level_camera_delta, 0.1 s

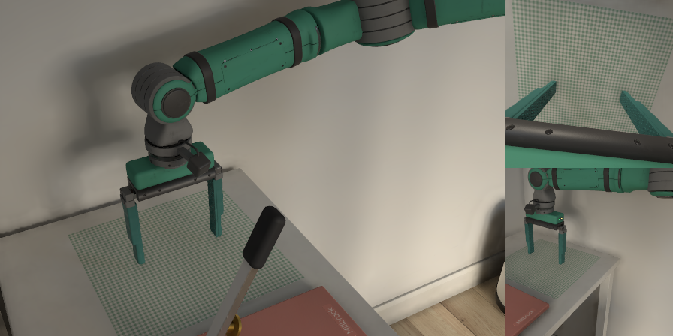R -130 648 774, 0 100 0, -87 0 -49, 128. Camera 1432, 0 55 84, 100 1 0

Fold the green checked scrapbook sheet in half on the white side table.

R507503503500500500500
